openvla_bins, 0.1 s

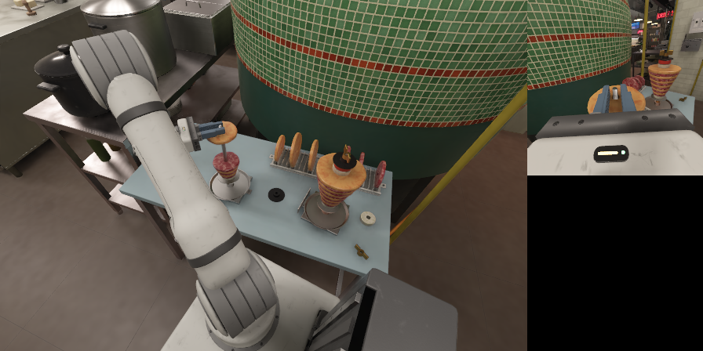R -136 -149 774, 94 -25 22, 33 73 -60, 19. Base. Head -61 50. Camera 1587, 0 -64 -77

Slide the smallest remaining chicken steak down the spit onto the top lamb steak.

128 137 138 128 128 128 44 128 128 128 128 128
